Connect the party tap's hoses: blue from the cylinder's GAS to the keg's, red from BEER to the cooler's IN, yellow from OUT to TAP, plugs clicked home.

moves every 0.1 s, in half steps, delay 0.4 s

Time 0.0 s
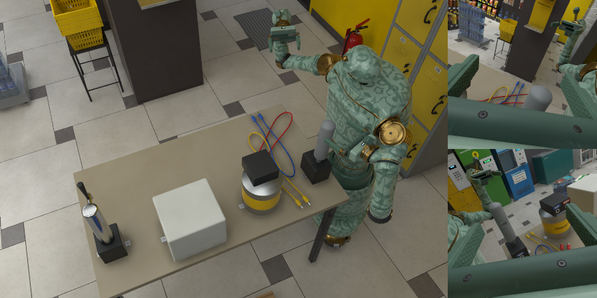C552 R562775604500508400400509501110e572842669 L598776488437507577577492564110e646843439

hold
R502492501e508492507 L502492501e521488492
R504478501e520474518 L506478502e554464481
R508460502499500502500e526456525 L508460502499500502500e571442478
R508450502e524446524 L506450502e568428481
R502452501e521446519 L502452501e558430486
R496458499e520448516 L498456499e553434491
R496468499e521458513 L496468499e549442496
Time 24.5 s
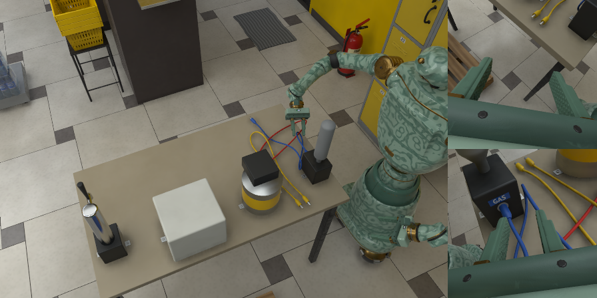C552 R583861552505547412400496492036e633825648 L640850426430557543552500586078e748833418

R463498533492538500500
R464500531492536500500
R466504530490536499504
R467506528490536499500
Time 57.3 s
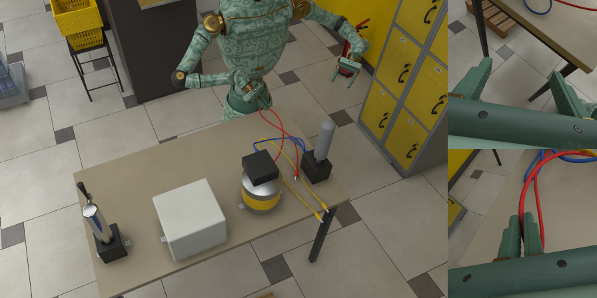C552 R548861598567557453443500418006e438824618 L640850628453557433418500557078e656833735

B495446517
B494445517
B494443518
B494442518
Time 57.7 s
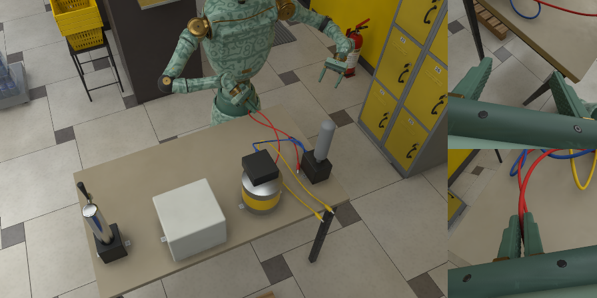C552 R531861593569557457447500415006e423824609 L622850628456557431415500553078e635833736

B494441518
B494439519
B494438519
B494438519
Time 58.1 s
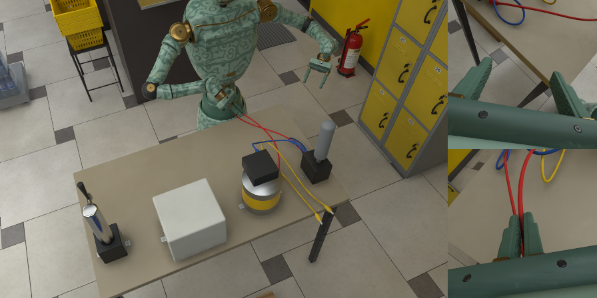C552 R513861588572557460452500412006e405824597 L602850627460557428413500549078e610833735

B494438519
B494438520
B494438520
B494438519
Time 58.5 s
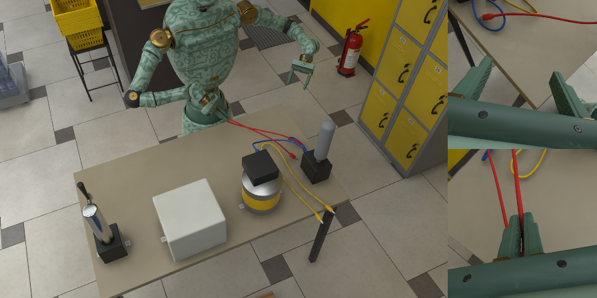C552 R496861581574557464456500410006e385824584 L584850625464557427410500544078e583833733

B494439519
B494440519
B494441518
B494442518
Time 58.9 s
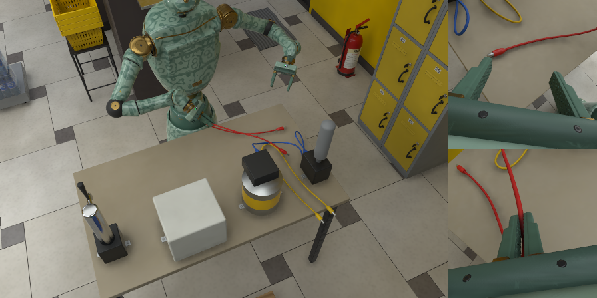C552 R475861572576557469463500407006e367824568 L559850621469557424408500538078e555833730

B494444517
B494446517
B495447517
B495449516
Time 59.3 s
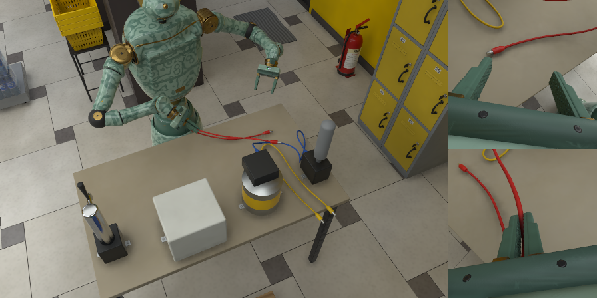C552 R458861562577557474468500405006e350824553 L539850616473557423405500533078e528833724

B495452515
B495454514
B495456513
B496460512
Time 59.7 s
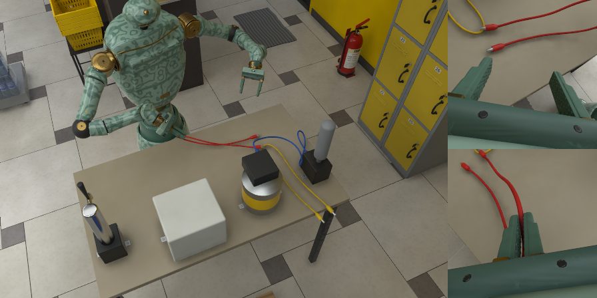C552 R442861553579557478473500404006e335824538 L521850611477557421404500528078e504833719

B496463512
B496465511
B497469510
B497472509
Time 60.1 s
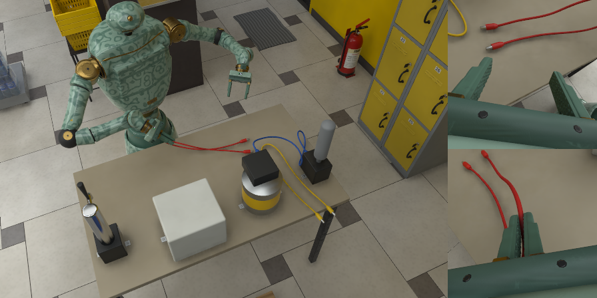C552 R430861544580557481477500403006e323824524 L506850606481557420403500524078e483833712

B497475507
B498480506
B498483506
B498486504
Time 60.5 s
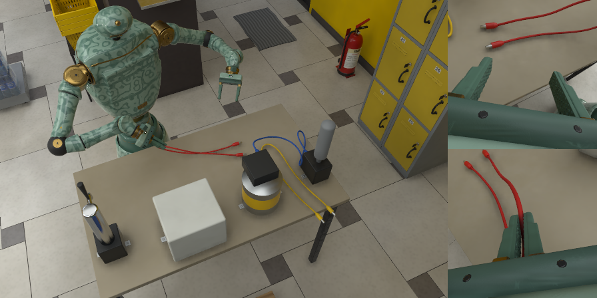C552 R422861539580557483480500402006e314824514 L496850602483557420402500521078e469833707

B499490503
B500494502
hold
hold
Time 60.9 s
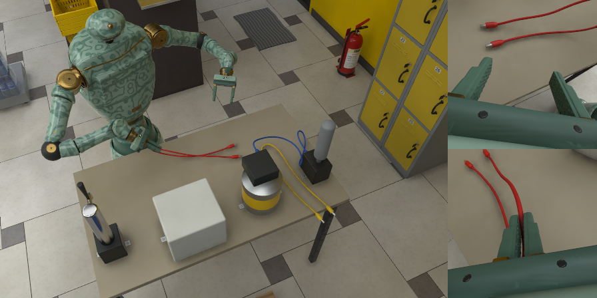C552 R416861534580557485482500402006e309824507 L489850599485557420402500519078e459833704

hold
hold
hold
hold
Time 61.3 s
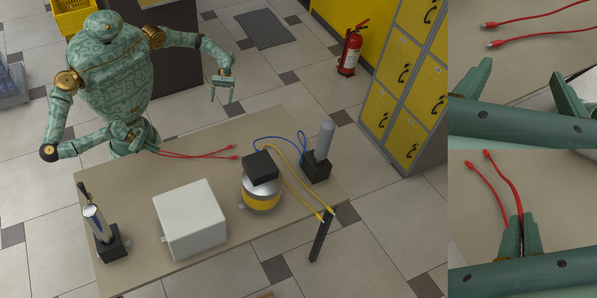C552 R415861533581557485482500402006e308824505 L487850599485557419402500518078e457833703

R498512491509504498500
R498530480518508495500
R498546470525512493500
R497558461528514492500
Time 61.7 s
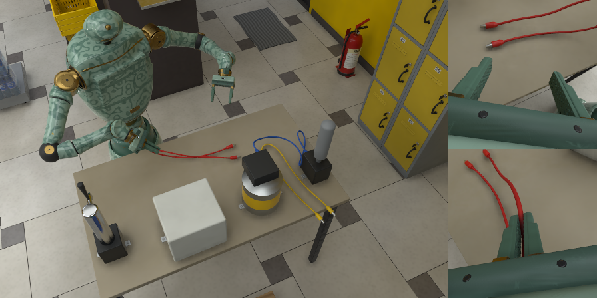C552 R415861533581557485482500402006e308824505 L487850599485557419402500518078e457833703

R496564457525512493500
R496562457521510494500
R496556463514506496500
R498544472507504498538
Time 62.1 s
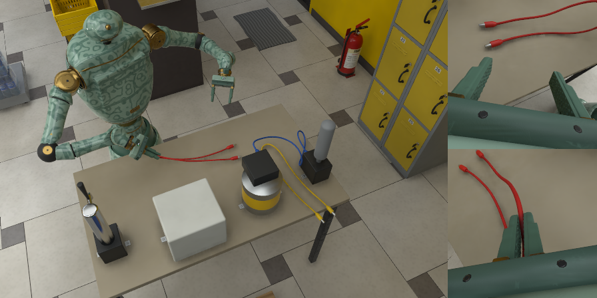C552 R415869528582557488476515404006e305826507 L487850599485557419402500518078e457833703

R499526483
hold
hold
R498494501500500500506
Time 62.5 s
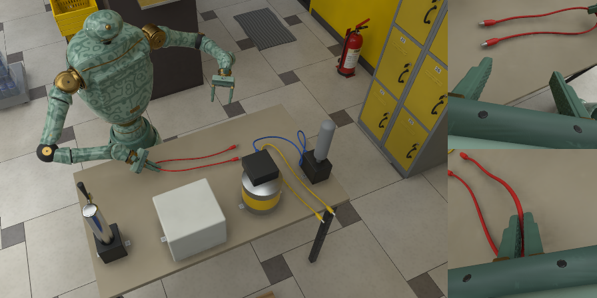C552 R415882519583555491471529409007e301830509 L487850599485557419402500518078e457833703

R491476502496500501500
R485456500489498503512
R488438492484494506500
R496428480479490508509
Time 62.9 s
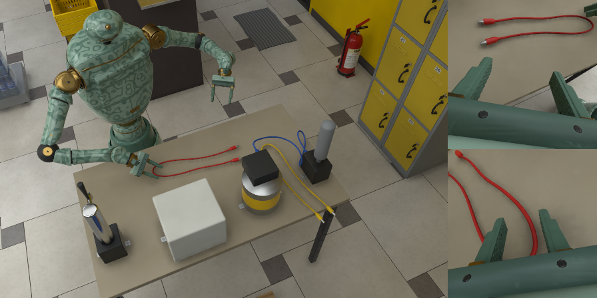C552 R415884518583555491470530409050e301831510 L487850599485557419402500518078e457833703

R506432464475484507500
R513442456475480505505
R514454460480482504500
R511466472484488504500
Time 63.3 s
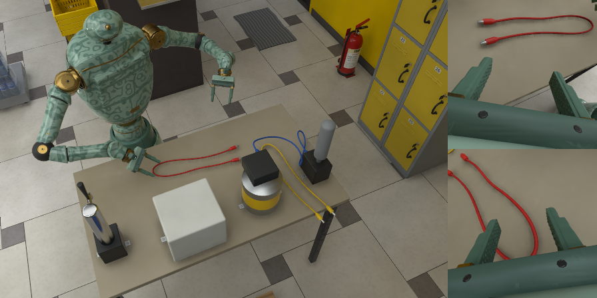C552 R412875517582556488472522407062e299825507 L487850599485557419402500518078e457833703

R507482485491494502500
hold
hold
R499498502
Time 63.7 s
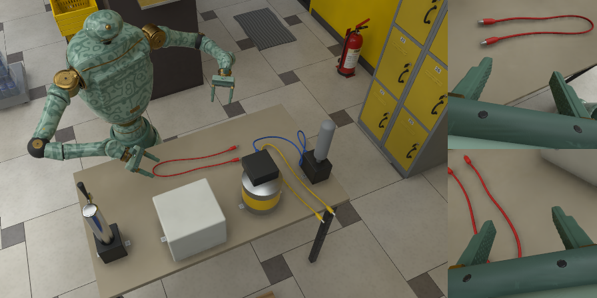C552 R415862508581557489485503401076e301813503 L487850599485557419402500518078e457833703

B500500501
B503502508
B508505522
B513508537
B517511551
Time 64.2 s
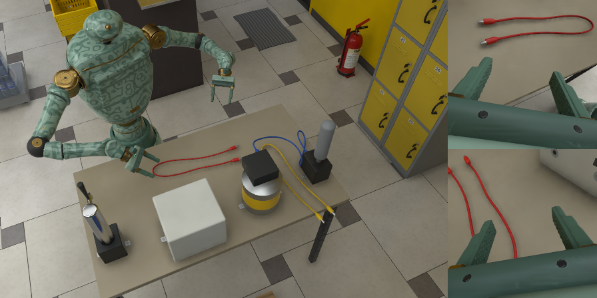C552 R415861507581557489486500401076e301811502 L487850599485557419402500518078e457833703

B520514560
B522515567
B523516570
B523516568
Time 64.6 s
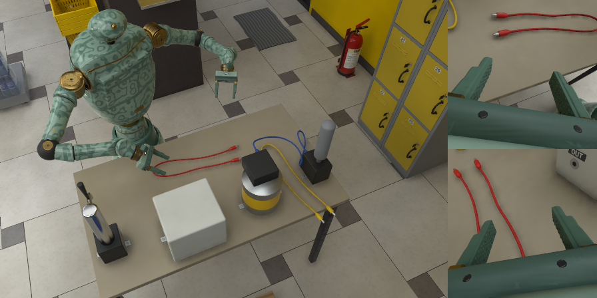C552 R427861511582557494493500400076e313811498 L492850607490557419401500512078e456833709

B521514562
B518512553
B514509540
B509505525
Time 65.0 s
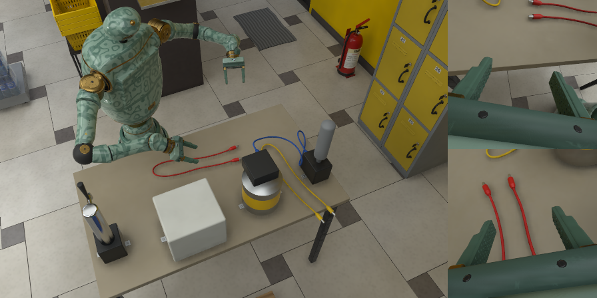C552 R464861529581557512515500401076e351811492 L507850637509557419401500489078e449833726

hold
hold
hold
hold
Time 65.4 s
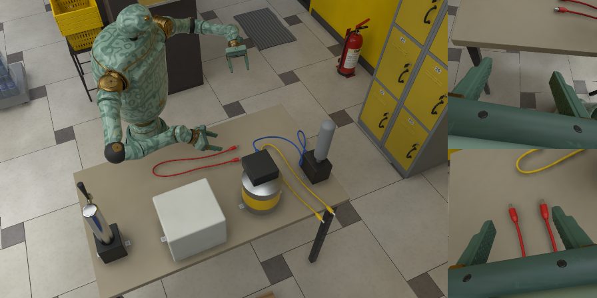C552 R486861545578558524529500404076e383811492 L513850659520557420403500475078e442833739

R502502499
R510510488
R521520479
R533530468501502498500
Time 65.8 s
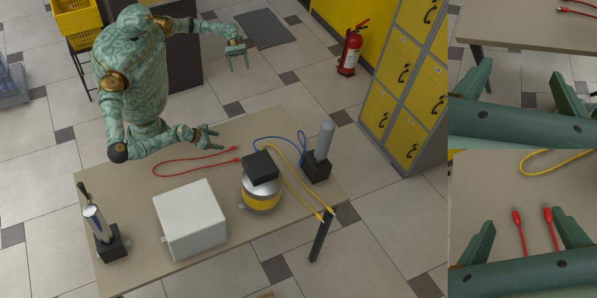C552 R487861546578557524530500404076e387811493 L513850659521557421403500474078e441833741

R539536461
R533532466501502498500
R525522474
R512512487499500498500
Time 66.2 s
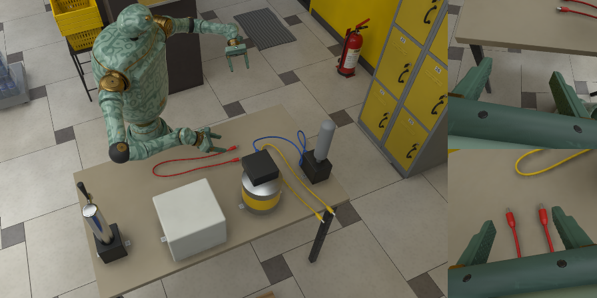C552 R491864543578557524530500404076e388811493 L513850659521557421403500474078e441833741

R504502495
hold
hold
R510522507502502501460
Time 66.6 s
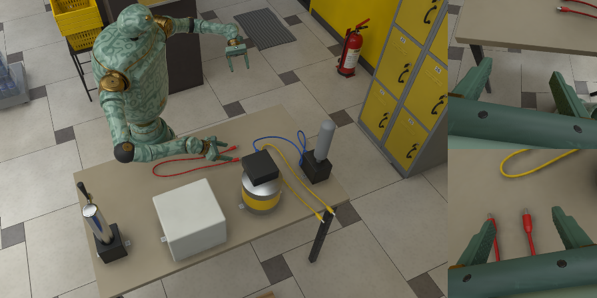C552 R497870536579556524529500404076e392813495 L513850659521557421403500474078e441833741

R526546512502504501460
R531560514500504500460
R526564512500504500489
R517556507
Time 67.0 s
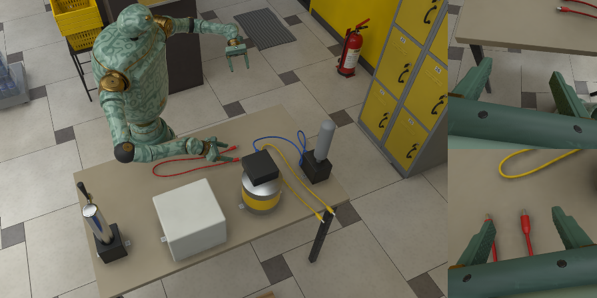C552 R498871536580556523528500404076e392814495 L513850659521557421403500474078e441833741

R510542503
R504524501
hold
hold
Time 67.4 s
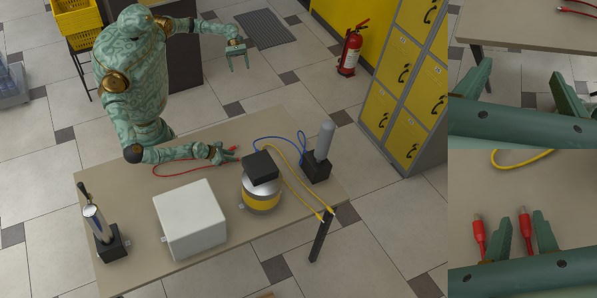C552 R504884539580556522526501403029e398823501 L513850659521557421403500474078e441833741

hold
R500498500500500500471
hold
hold
hold
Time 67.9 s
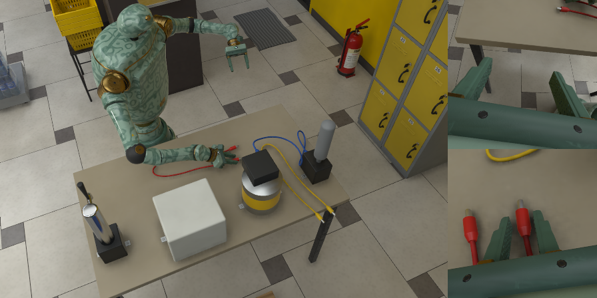C552 R505888539580556522526501403029e400827503 L513850659521557421403500474078e441833741

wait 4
R500498500
hold
hold
R498472499
R494444498500502500500
R493422494500506500500
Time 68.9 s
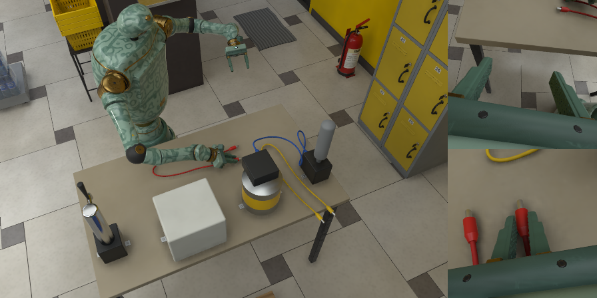C552 R505888539580556522526501403016e400827503 L513850659521557421403500474078e441833741

R498406493500512500500
R503398490500518500500
R506394487500522500500e497470489
R507392485500524500500e502472492
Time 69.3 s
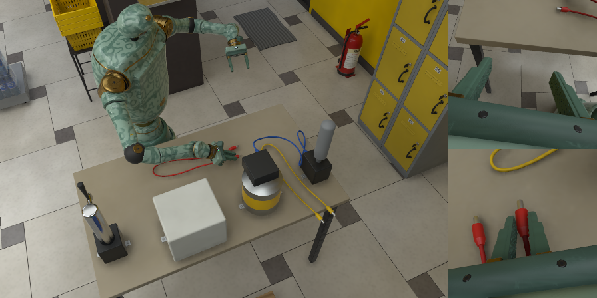C552 R504880539580556521524500403016e399823501 L513850659521557421403500475078e441833741

R507392485500526500500e511462493
R507392483502528501500e520460498
R509392484502530501500e525460501
R508394481500532500500
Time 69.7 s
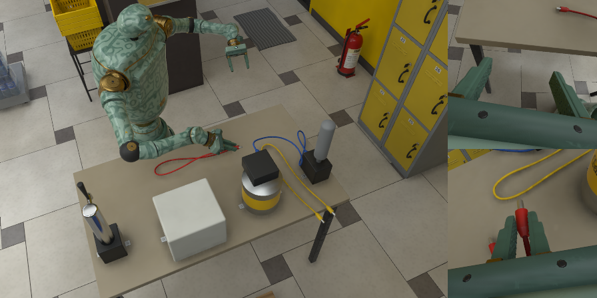C552 R505858536583556509511500401016e397815497 L513850659521557421403500475078e441833741

R508396481500536500500
R508406479500538500500
R508420479500538500500
R506440479501536502500
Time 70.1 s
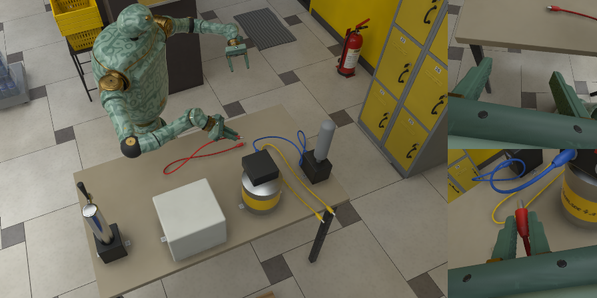C552 R507835532583556492489501401016e400807496 L513850659521557421403500474078e441833741

R506456479501538502500
R506474481500538500500
R506492481500538500500
R504512480500538500500
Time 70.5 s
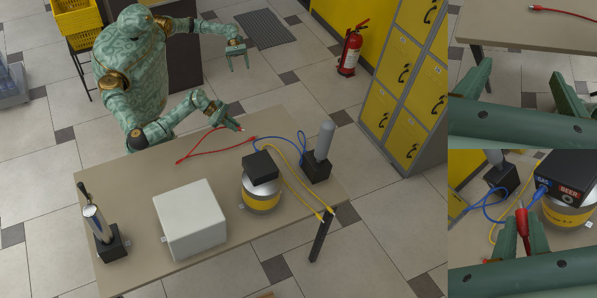C552 R508816528577555469463500407016e409798499 L513850659521557421403500474078e441833741

R504528480500538500500
R503542482499536502500
R501554482499536502500
R501564482500536500500
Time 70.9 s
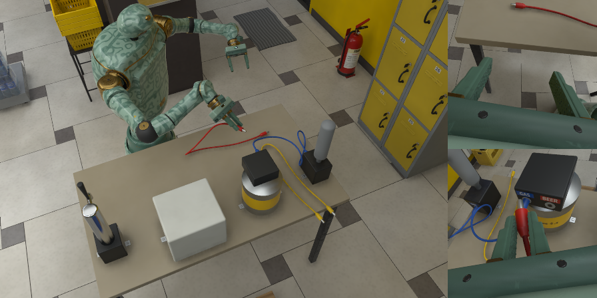C552 R510812524567556451441500419016e417794505 L513850659521557421403500474078e441833741

R501570484500536500500
R500560487500530500500e526520533
R498544491500522500500
R499522496
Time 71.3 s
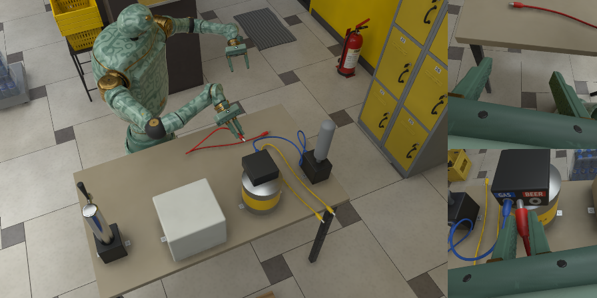C552 R511820519551556434421500438016e425797512 L513850659521557421403500474078e441833741

R498508499502502501500
R498500499
hold
hold
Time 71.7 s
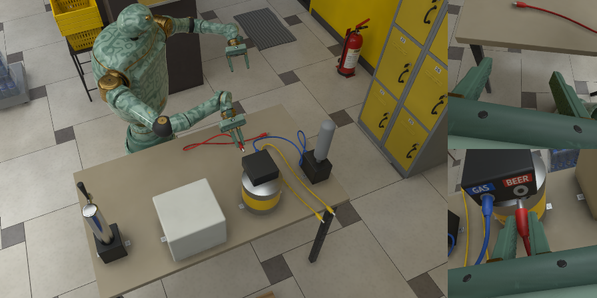C552 R511834516534555424409500458016e430802519 L513850659521557421403500474078e441832741

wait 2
R505508483502502501500
R512516468
R514514467502502501500
R512506468
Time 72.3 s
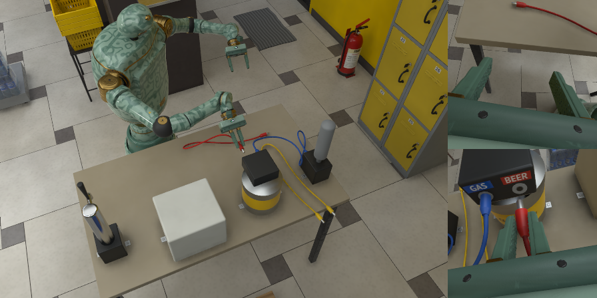C552 R511834516534556425409500458016e431802519 L513850659521557421403500474078e441833741

R510500474
R509498478
R509498478
R510498474
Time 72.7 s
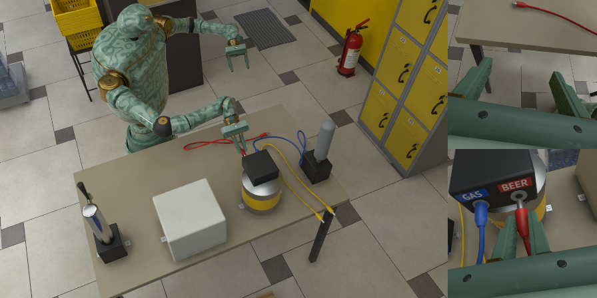C552 R514837510532557425408499460016e431803519 L513850659521557421403500474078e441833741

R511498472
R512498468
R511498470
R507498477
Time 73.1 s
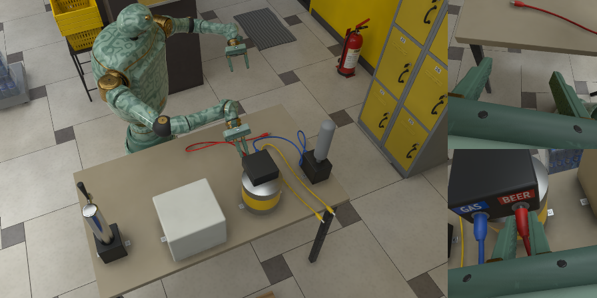C552 R515837506532558425408500460016e431802519 L513850660521557421403500474078e441833741

R505498485
R502498492
R498498499
R497498503
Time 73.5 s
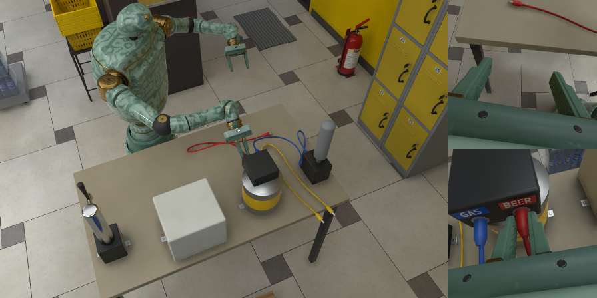C552 R516837504532559426408499460016e431802520 L512850660521557421403500474078e441833741

R497498503
R497498503
hold
hold
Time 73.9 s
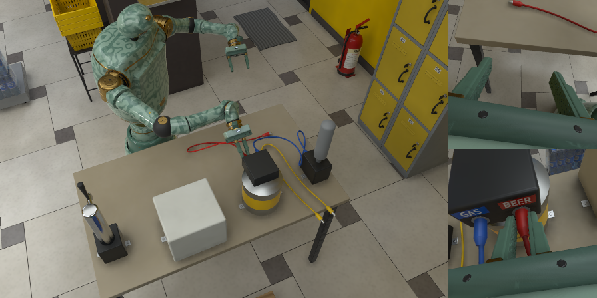C552 R516837504533558425408500460016e431802519 L513850659521557421403500475078e441833741

R497498503500500500514
hold
hold
hold
R495490509
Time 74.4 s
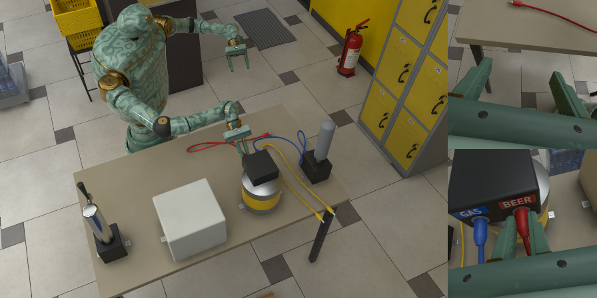C552 R516838504533557425408500460016e431803519 L513850659521557421403500475078e441833741

R489472522
R486458527500494500500
R486454527500484500500
R486458519500474500500
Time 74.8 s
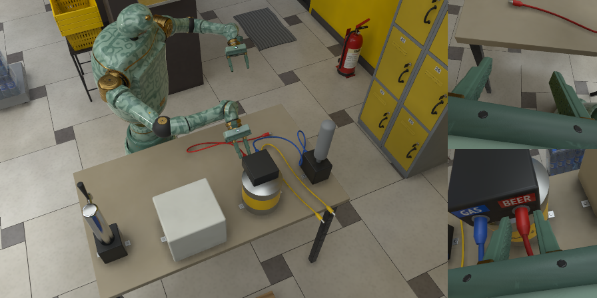C552 R516837505533557425408500460030e430803519 L513850659521557421403500474078e441833741

R489468507500468500500
R492476500500464500500
R494478500500462500500
R494478500500462500500
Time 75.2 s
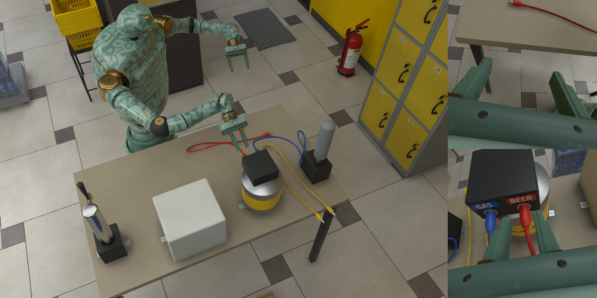C552 R513829510539557428412500452030e429800516 L513850659521557421403500475078e441833741

R491476502501464498500
R491478502501466498500
R494484500500472500500
R496490501500484500500
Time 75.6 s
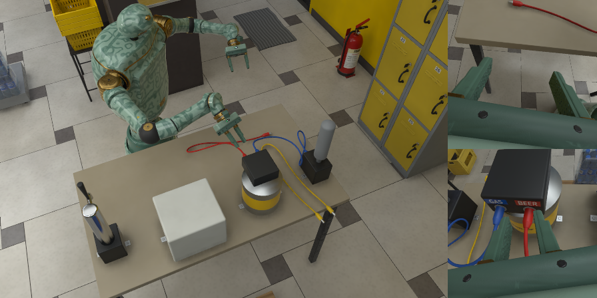C552 R511824511555558439426500433030e419798507 L513850659521557421403500475078e441833741

R498494501500494500500
hold
hold
hold
